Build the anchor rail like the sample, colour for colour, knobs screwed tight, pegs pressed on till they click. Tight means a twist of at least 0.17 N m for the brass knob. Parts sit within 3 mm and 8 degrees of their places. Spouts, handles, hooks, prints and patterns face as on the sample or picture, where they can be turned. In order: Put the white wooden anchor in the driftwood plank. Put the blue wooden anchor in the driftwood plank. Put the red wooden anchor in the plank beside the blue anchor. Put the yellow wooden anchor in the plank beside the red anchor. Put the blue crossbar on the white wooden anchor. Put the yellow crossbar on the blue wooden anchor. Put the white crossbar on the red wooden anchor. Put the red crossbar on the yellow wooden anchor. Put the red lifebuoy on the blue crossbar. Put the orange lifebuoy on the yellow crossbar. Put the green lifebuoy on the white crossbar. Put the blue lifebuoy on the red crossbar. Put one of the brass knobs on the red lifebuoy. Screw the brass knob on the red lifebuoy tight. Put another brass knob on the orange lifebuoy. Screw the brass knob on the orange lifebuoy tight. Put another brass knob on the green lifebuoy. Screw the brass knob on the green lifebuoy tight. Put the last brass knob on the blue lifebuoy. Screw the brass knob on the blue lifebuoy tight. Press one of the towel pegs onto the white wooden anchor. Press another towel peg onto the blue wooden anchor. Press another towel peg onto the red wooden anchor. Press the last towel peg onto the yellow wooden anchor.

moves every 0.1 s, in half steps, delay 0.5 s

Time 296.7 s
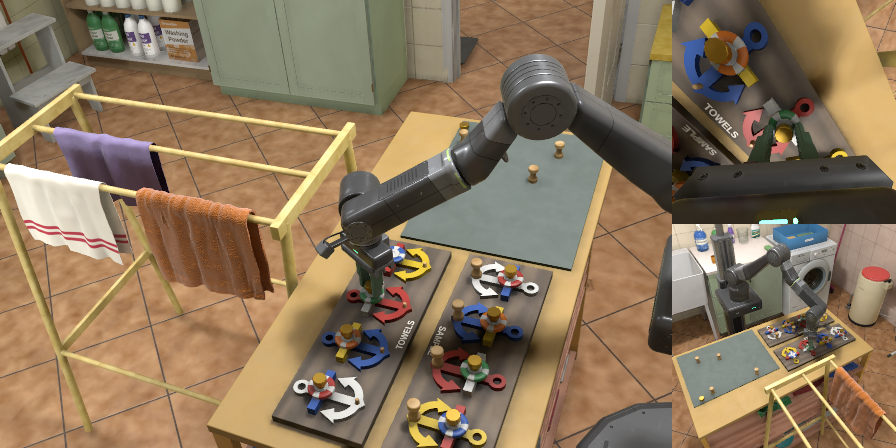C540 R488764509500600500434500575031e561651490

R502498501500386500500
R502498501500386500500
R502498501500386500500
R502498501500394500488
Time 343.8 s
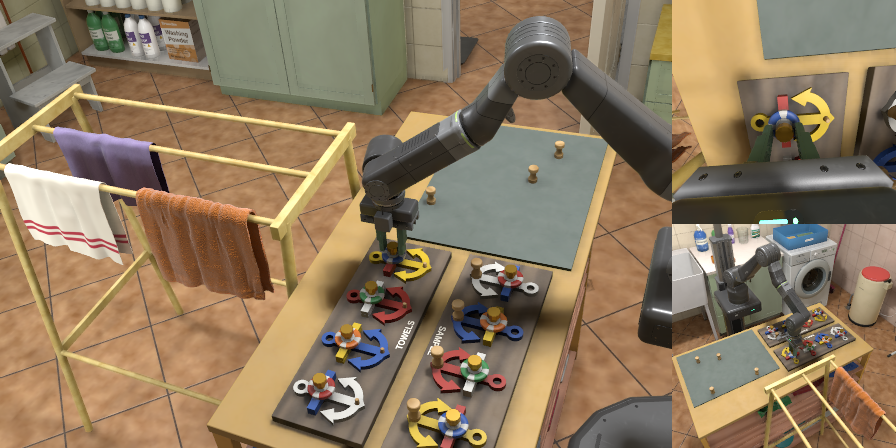C540 R501764537500600500595500470031e564644508

R503498499500386500500
R502498501500386500500
R502498501500386500500
R502498501500386500500
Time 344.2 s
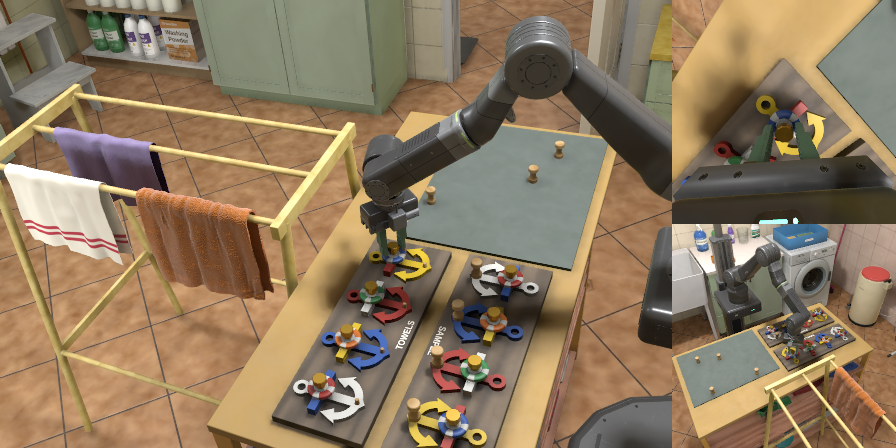C540 R501764537500600500586500552031e564644508

R503498499500386500500
R502498501500386500500
R502498501500386500500
R502498501500386500500
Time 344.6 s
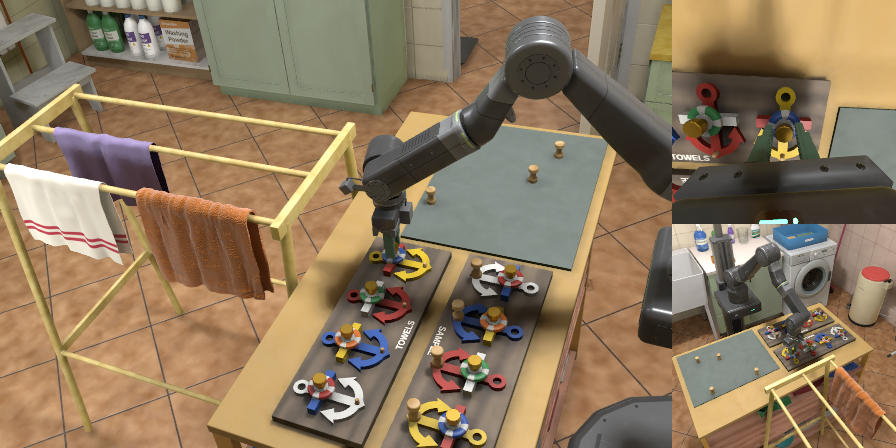C540 R501764537500600500518500598031e564644508

R503500499500386500500
R503500499500386500500
R502498501500386500500
R502498501500386500500
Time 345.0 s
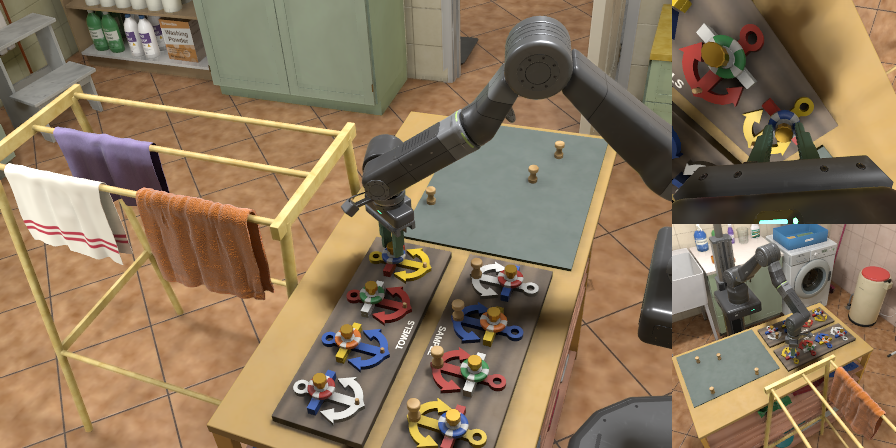C540 R501764537500600500438500578031e564644508

R502498501499386502500
R503498499499386502500
R502498501500386500500
R502498501500394500488
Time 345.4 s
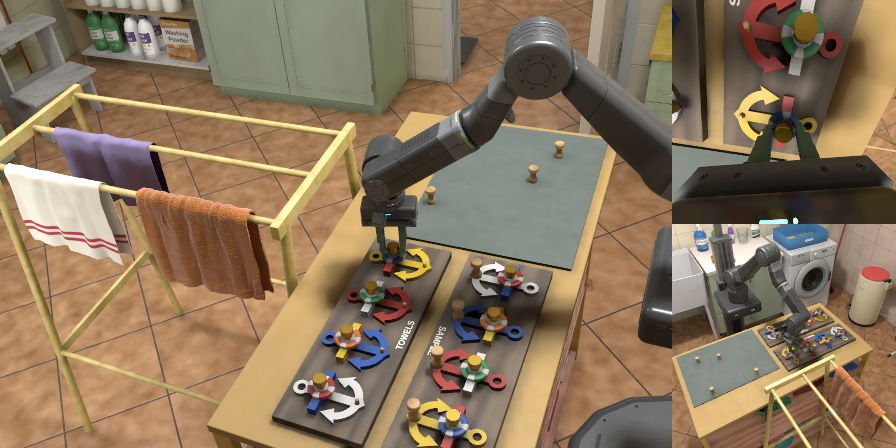C540 R501764537500600500400500505031e564644508

R502498501500434500500
R503498499500476500500
hold
hold
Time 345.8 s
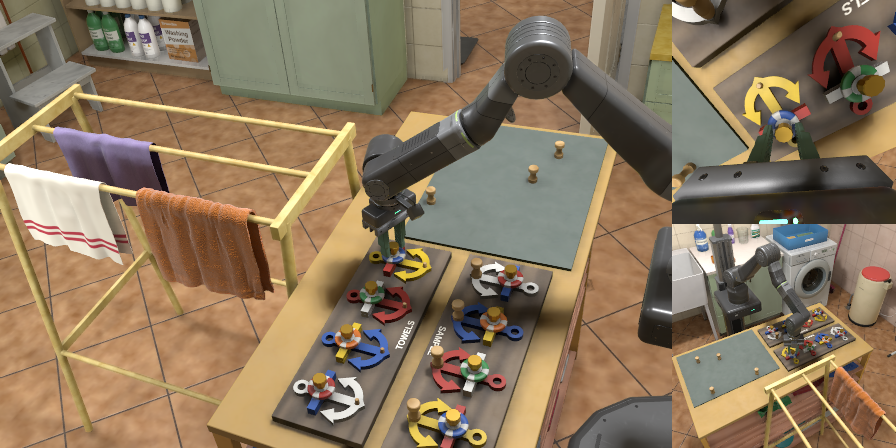C540 R501764537500600500431500428031e564644508

hold
R503500499500546500500
R503500499500594500500
R503500499500614500500
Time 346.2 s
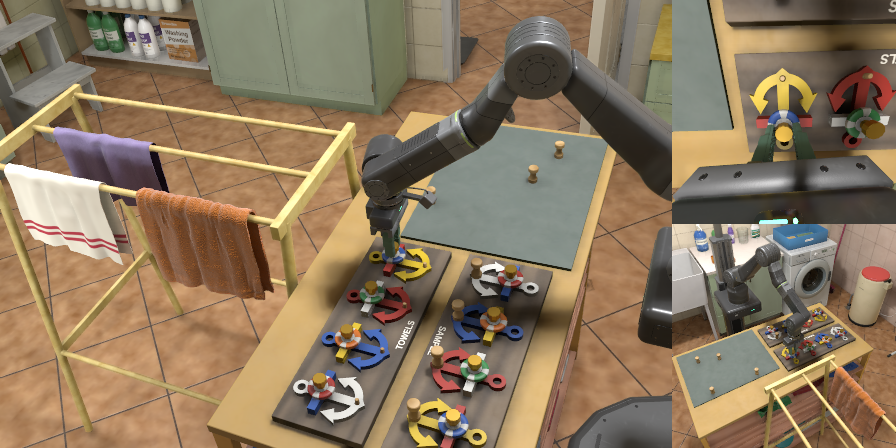C540 R501764537500600500465500406024e564644508

R503500499500614500500
R503500499500614500500
R503500499500616500500
R503500499500616500500
R501500498500616500500
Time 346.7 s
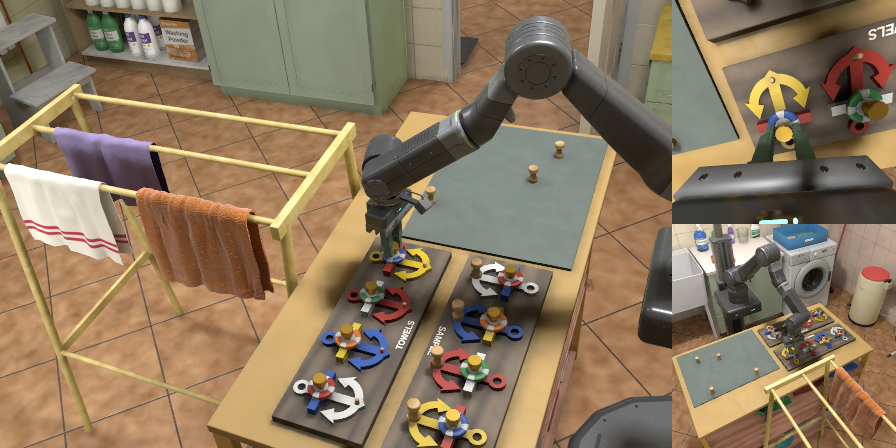C540 R501764537500600500436500423024e564644508

R501500498500614500500
R501500498500614500500
R501500498500614500500
R501500498500614500500
